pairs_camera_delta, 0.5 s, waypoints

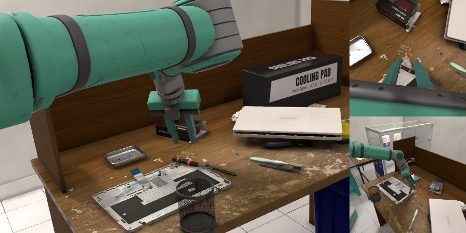R 27 61 1217, 20 68 71, 97 -3 -24, 38. Camera 1323, -9 -93 -36

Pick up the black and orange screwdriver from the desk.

position x=-12 y=+11 z=-1 rotation rx=-3.6 ry=-37.2 rz=-12.6
